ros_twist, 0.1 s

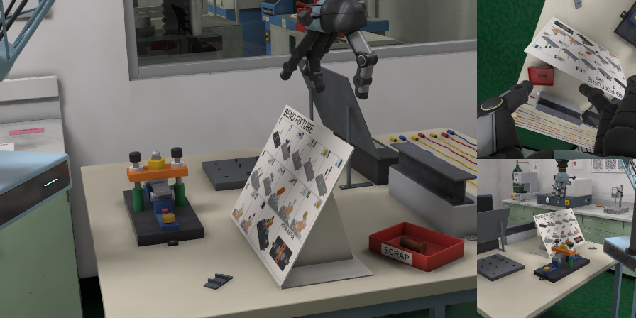R 768 274 365, 2 0 -100, -83 55 -1, 89, tips 0 -58 176, 30 125 157, 0 55 178, -30 125 157. Base. Camera 1054 -1181 642, -31 91 -27, 95 31 -4

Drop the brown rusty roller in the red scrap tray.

twist: {linear: {x: -0.010, y: -0.006, z: -0.002}, angular: {x: 0.00, y: 0.00, z: 0.00}}
gripper: {position: 0.090}
thumb: {thumb_x: 0.000, thumb_y: 0.000, thumb_z: 0.000}
index: {index_x: 0.000, index_y: 0.000, index_z: 0.000}
middle: {middle_x: 0.000, middle_y: 0.000, middle_z: 0.000}
ring: {ring_x: 0.000, ring_y: 0.000, ring_z: 0.000}
cmd_vel: {linear: {x: 0.000, y: 0.000}, angular: {z: 0.00}}
